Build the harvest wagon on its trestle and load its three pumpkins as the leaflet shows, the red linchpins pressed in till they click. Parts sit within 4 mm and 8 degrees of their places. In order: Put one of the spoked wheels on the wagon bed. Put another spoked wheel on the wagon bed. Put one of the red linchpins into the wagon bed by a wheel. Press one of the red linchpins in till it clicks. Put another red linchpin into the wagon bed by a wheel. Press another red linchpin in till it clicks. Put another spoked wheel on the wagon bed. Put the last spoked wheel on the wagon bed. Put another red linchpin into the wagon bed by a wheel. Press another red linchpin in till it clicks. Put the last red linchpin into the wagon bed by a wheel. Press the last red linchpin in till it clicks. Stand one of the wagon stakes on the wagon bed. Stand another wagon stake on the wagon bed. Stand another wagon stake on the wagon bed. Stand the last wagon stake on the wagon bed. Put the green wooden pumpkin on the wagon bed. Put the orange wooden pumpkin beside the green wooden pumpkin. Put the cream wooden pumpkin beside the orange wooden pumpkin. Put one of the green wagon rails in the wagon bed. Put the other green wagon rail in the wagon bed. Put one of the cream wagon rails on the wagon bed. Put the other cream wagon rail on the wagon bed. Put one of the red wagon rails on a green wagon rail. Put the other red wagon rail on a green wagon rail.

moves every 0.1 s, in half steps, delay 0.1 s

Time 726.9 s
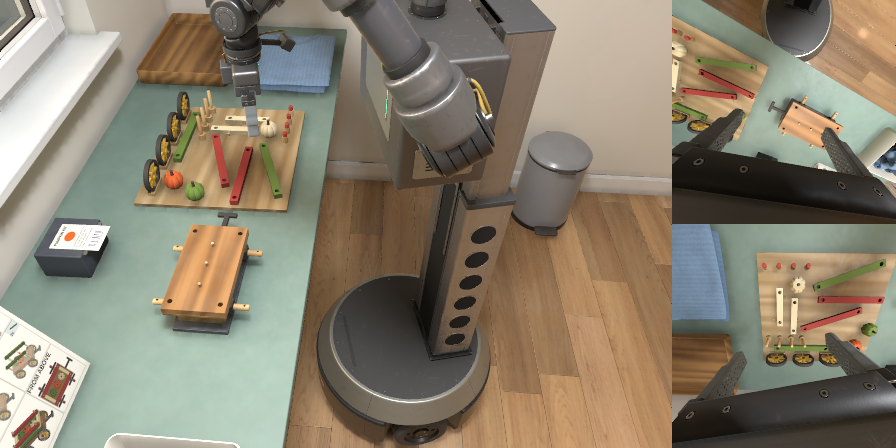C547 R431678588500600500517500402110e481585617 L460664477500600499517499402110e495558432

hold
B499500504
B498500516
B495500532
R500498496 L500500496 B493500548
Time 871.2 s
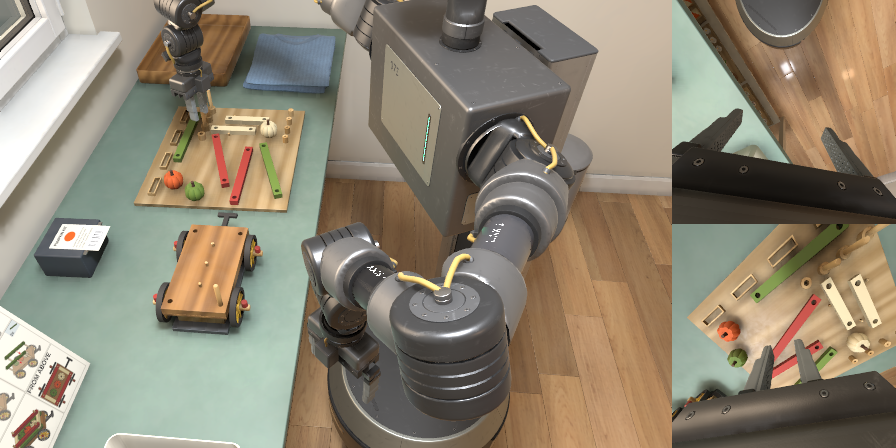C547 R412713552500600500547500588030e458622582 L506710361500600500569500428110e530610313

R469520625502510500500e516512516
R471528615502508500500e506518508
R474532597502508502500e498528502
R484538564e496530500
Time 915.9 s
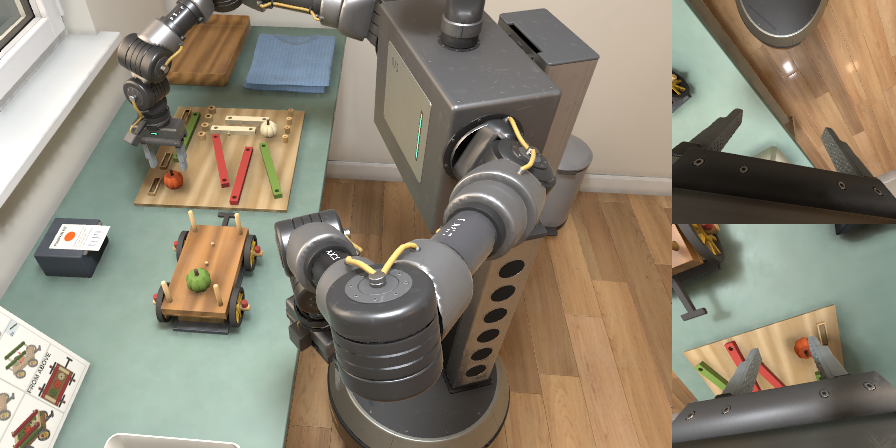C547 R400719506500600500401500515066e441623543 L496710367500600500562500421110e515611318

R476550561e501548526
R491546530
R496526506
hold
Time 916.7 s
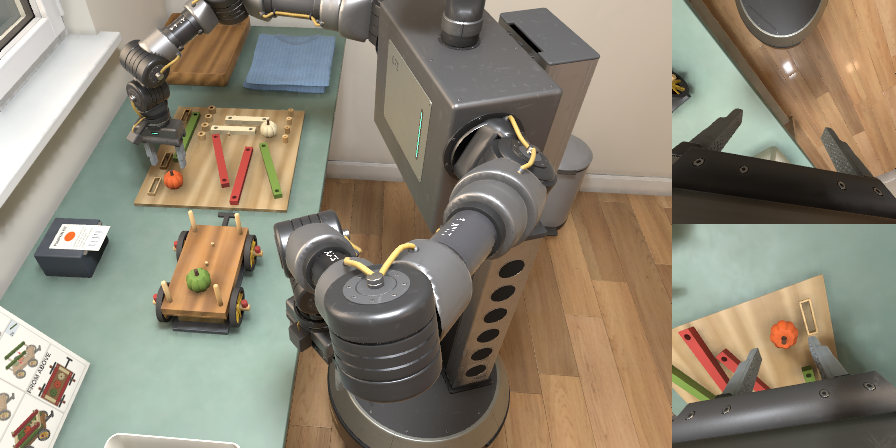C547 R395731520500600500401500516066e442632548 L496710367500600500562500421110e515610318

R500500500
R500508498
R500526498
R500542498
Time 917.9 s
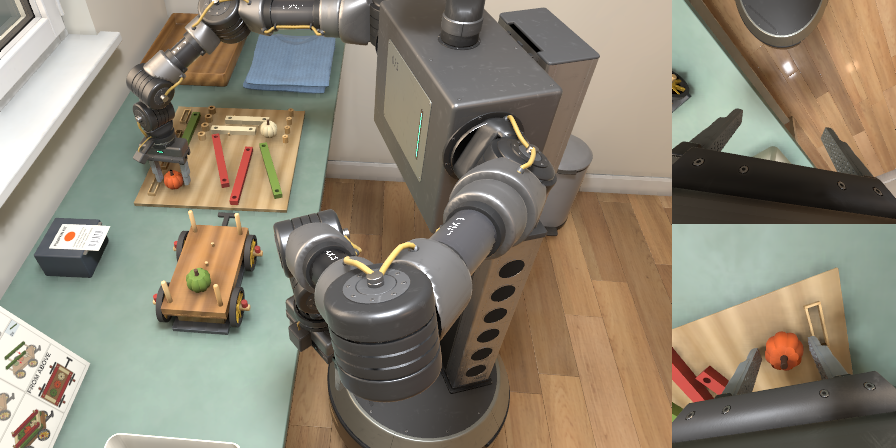C547 R395745520500600500401500516066e441642544 L496710367500600500562500421110e515610318

R500498500500500500460
R500500500500500500460
R500500500
hold
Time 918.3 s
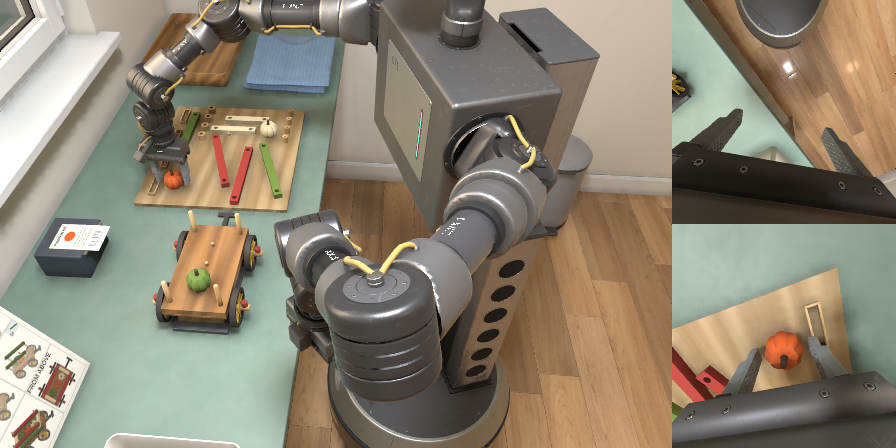C547 R395745520500600500401500516066e441642545 L496710367500600500562500421110e515610318

hold
R500500500500500500460
R500500500500500500490
R500500500500500500490
R500500500500500500490
hold
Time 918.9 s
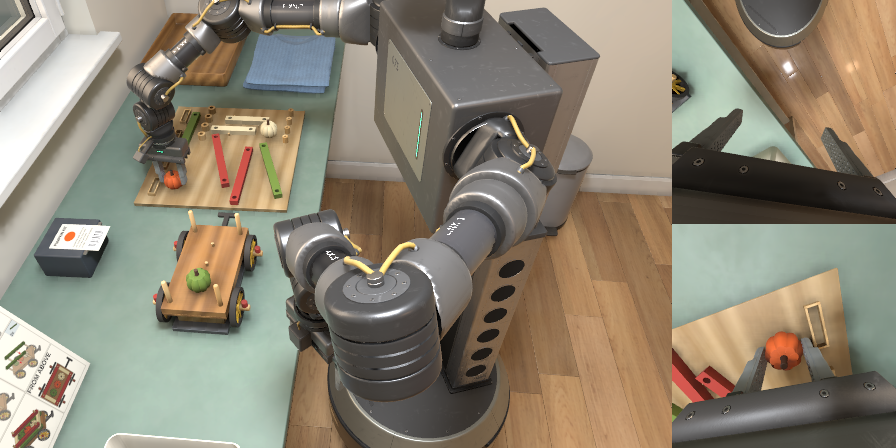C547 R395745520500600500401500516048e441642545 L496710367500600500562500421110e515610318

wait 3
R502472498
R504444494
R513414472
R525404449500498500500
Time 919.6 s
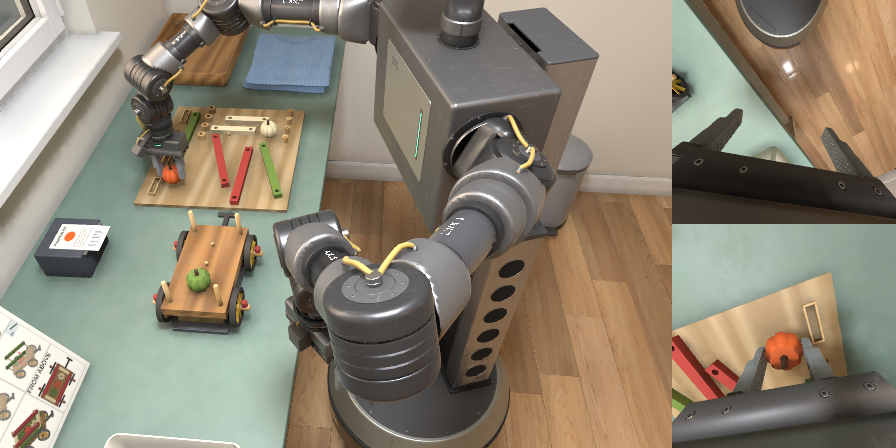C547 R395738519500600500401500516048e441638546 L496710367500600500562500421110e515610318

R536404423
R544416405500496498500
R551430393
R553440387500496498500
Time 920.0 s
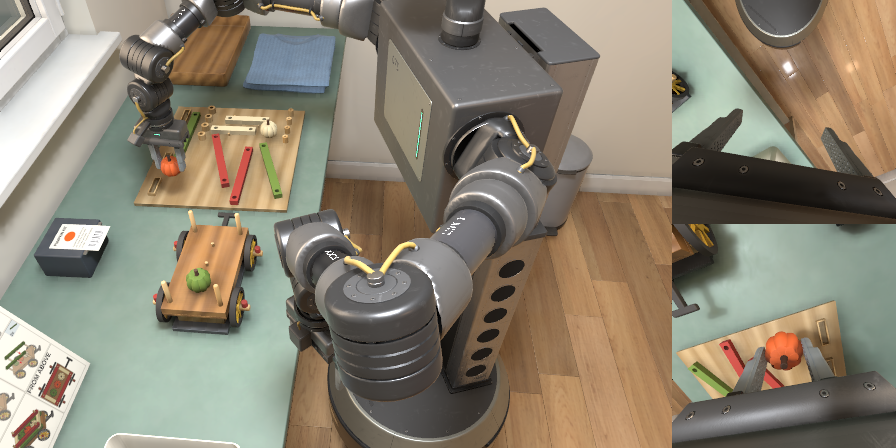C547 R402719503499600500401499514048e441626545 L496710367500600500562500421110e515610318

R555446385500496498500
R555452385500496498500e494458418
R555456383500496500500e498452408
R555462381500496500500e502460406
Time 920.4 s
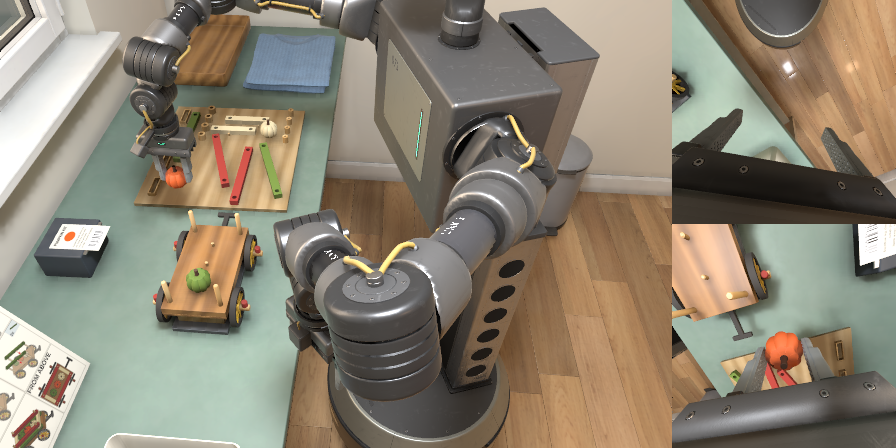C547 R413708480500600500401500512048e439619533 L496710367500600500562500421110e515610318

R557468379500496500500
R557478377500496500500
R557494379500496500500
R555516383500496498500e517508392
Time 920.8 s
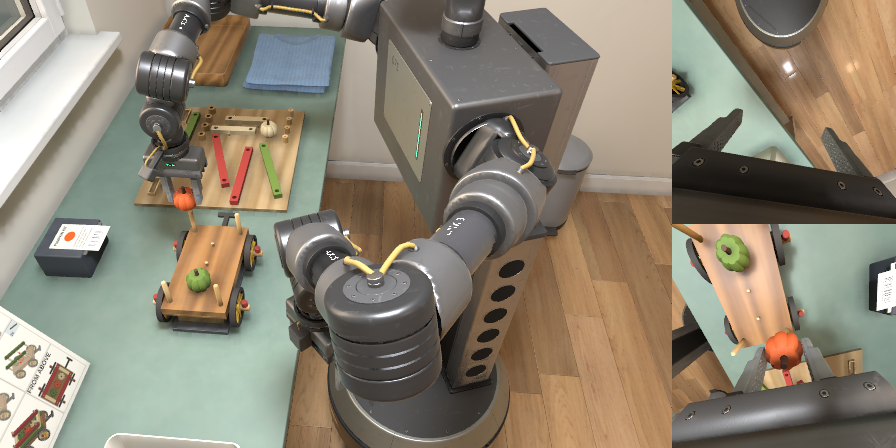C547 R425703455499600500400499509048e440613512 L496710367500600500562500421110e515610318

R546550403e514530408
R534576429498498500500e510552428
R519578460e505554454
R504562486e501542480
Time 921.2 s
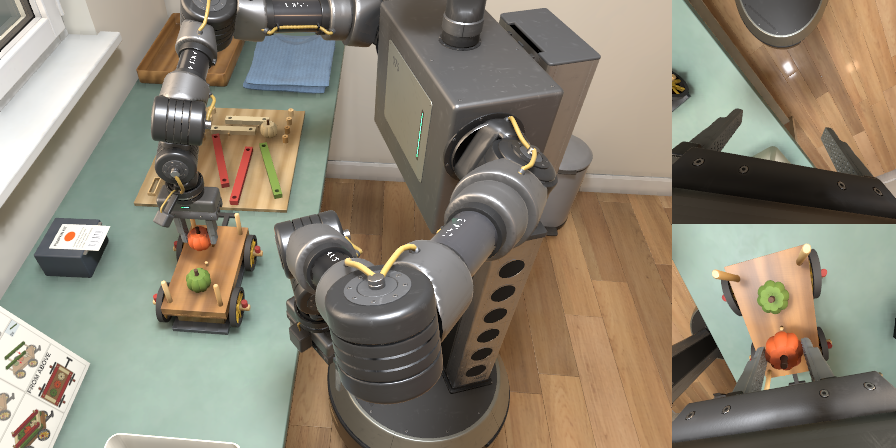C547 R433714436501600501400500507048e443619493 L496710367500600500562500421110e515610318

R498534502
hold
hold
hold
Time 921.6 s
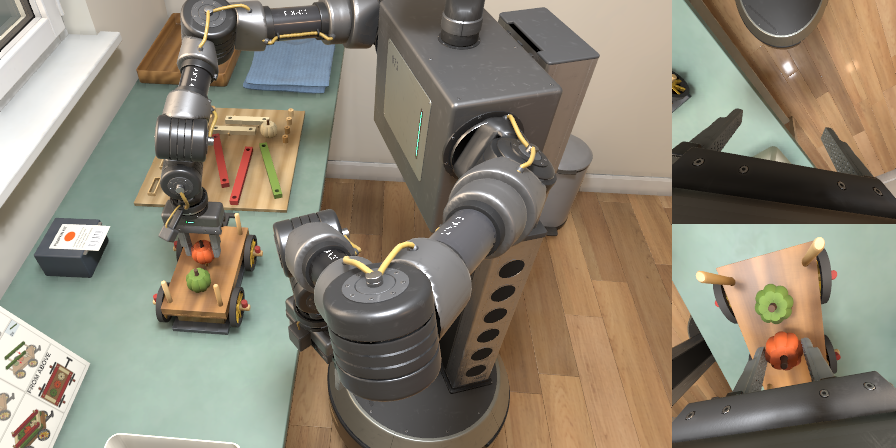C547 R433720436500600500400500507048e443624490 L496710367500600500562500421110e515610318

hold
R500508500
R500518500502502500500
R500524500
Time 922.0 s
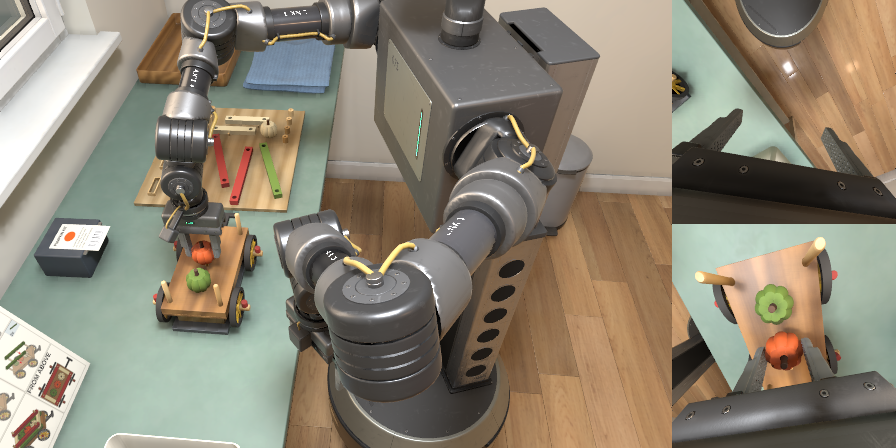C547 R433721436500600500400500507048e443625490 L496710367500600500562500421110e515610318

R500520498
R500510500500500502500
hold
hold
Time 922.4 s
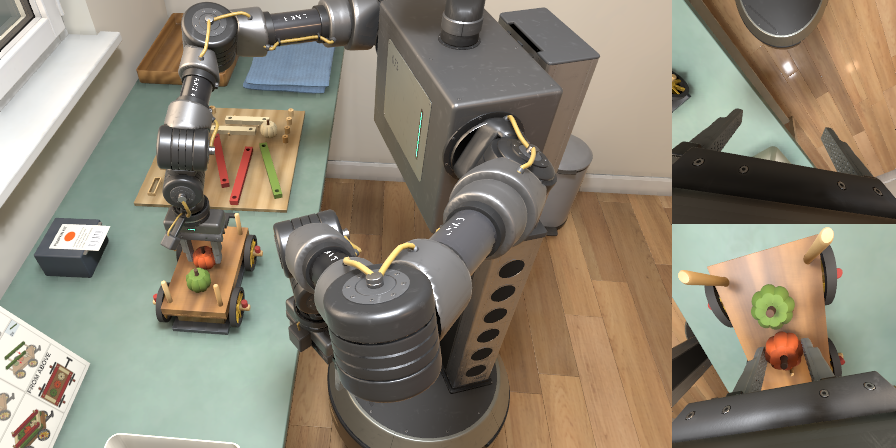C547 R434724435500600501400500508048e443627489 L496710367500600500562500421110e515610318

hold
R500506500
R500510500
R500508500
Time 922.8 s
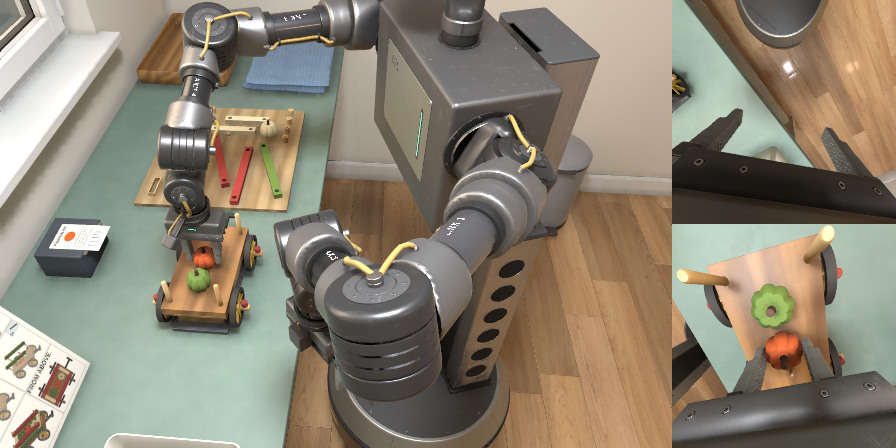C547 R434725436500600501400499508048e443628489 L496710367500600500562500421110e515610318

hold
hold
R500500500500500500514
hold
hold
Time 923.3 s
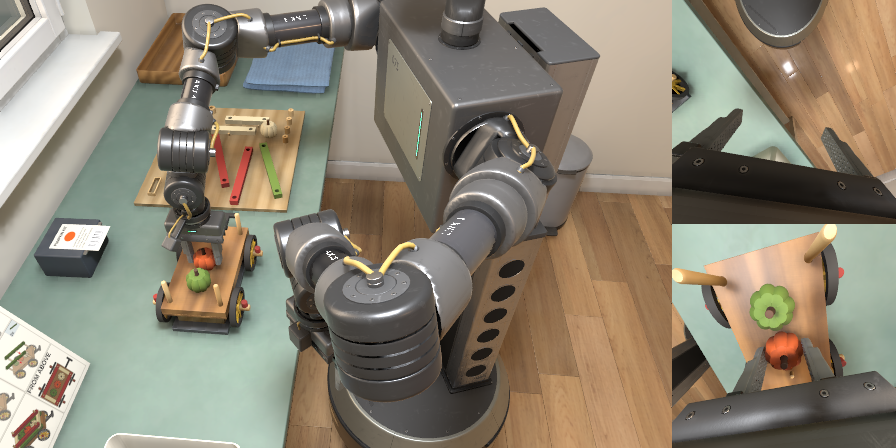C547 R433726435499600501400499508052e443628489 L496710367500600500562500421110e515610318

hold
R502496500
R502476500
R500454502
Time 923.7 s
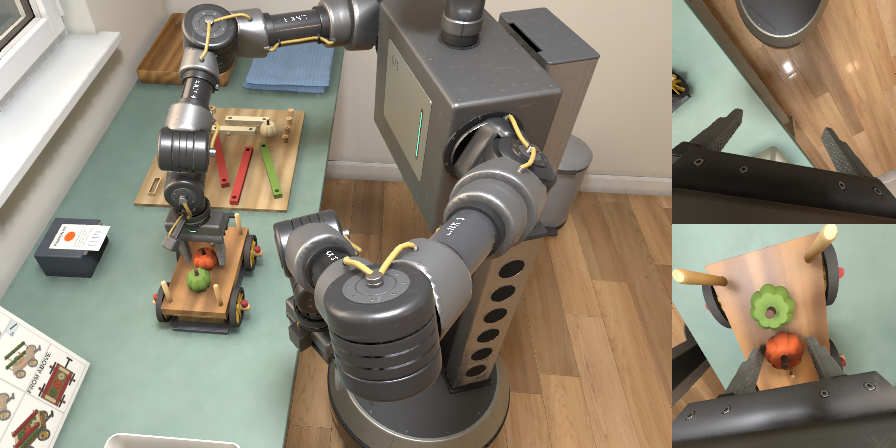C547 R434725435500600501400500508062e443628489 L496710367500600500562500421110e515610318

R500438512
R501436530500502500500
R500446566500506500500
R501460602500508498500
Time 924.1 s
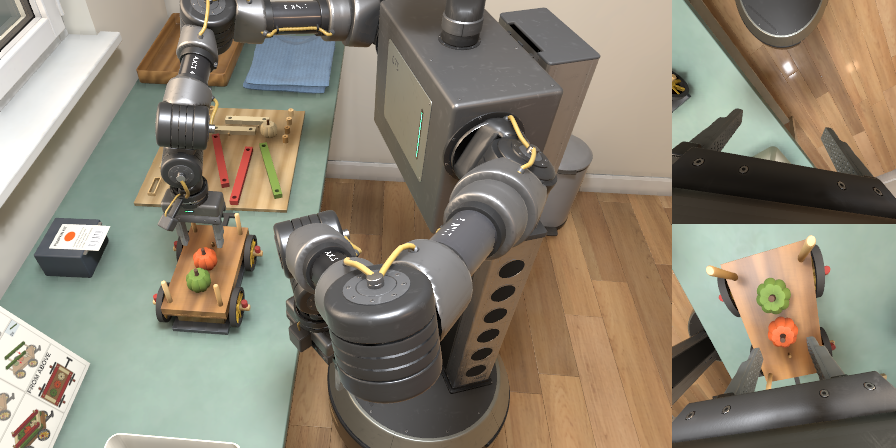C547 R434713439499600500400499509062e443620493 L496710367500600500562500421110e515610318

R503474626500510498500
R503482634500510498500
R503488636500510500500
R505492634500512500500e509484630
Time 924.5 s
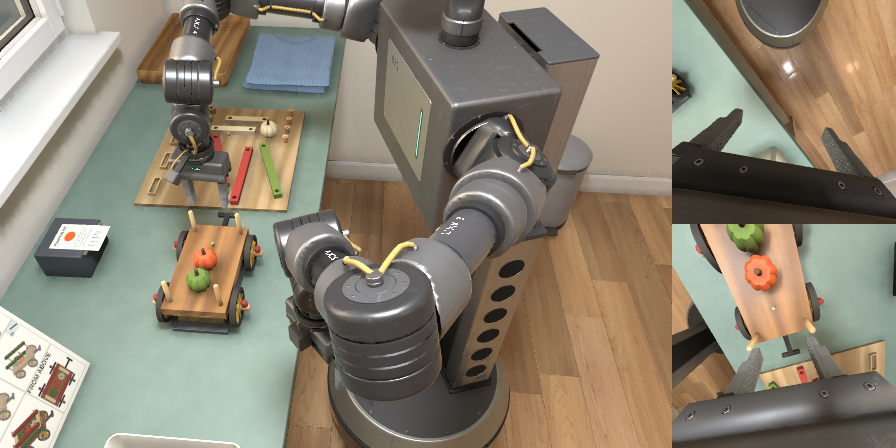C547 R434708464500600500401500516062e439615517 L496710367500600500562500421110e515610318

R505496628502510500500e515490622
R503498620502510498500e521494613
R502498598502508498500e520502591
R502500568500506498500e516504560
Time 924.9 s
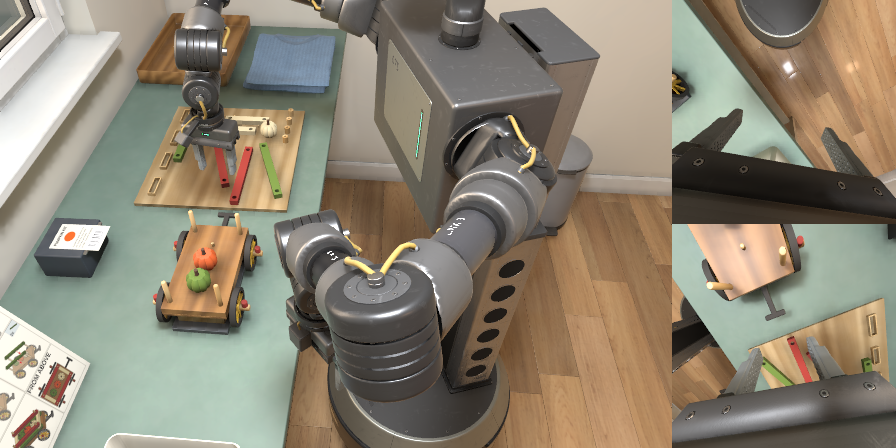C547 R435707490499600500403499523062e442613542 L496710367500600500562500421110e515610318

R501500534
hold
hold
hold
